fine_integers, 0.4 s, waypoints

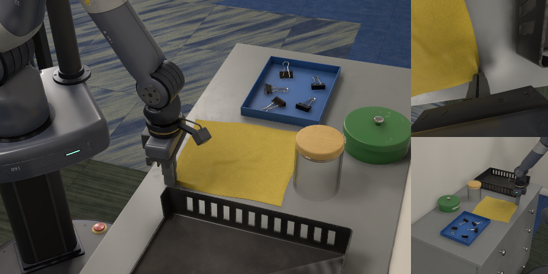R 327 247 13, -1 1 -100, 77 -64 -1, 3. Camera 1245 -46 846, -74 30 -61, 41 91 -4
32686,24686,1329,-28330,-13330,70,283

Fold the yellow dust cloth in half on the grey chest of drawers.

30747,25206,6186,-28963,-13622,-466,421
